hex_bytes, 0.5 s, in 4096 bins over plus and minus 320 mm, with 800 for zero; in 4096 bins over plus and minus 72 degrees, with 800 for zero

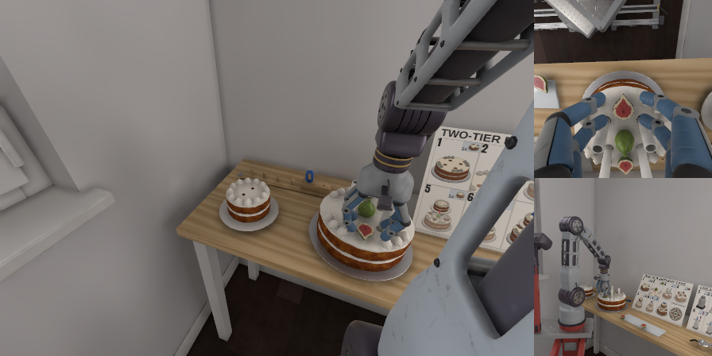R 219 362 351, 0 100 0, -93 0 38, 46, tips 18 -31 146, 18 31 146, -18 31 147, -18 -31 146. Base. Head -26 34. Camera 507, 0 57 82, 100 0 0

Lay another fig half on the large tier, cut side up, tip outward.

8B66717BF7FE7FFA0595F8007E97FF8008157FF80080F7FF8007F2800800800800800800
